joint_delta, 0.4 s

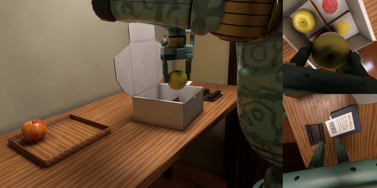R joints 117 25 -101 82 140 -106 -23, 550 -125 246, 1 1 -100, 93 37 1, 25. L joints 110 30 -102 118 125 -96 92, 403 93 163, -1 1 -100, -40 -92 -1, 76. Torso joints 293. Base. Camera -177 661 352, 79 -54 -29, -58 -81 -6

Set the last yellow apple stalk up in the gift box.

R500500500500500500500500 L496401507428506513520497 B500500500
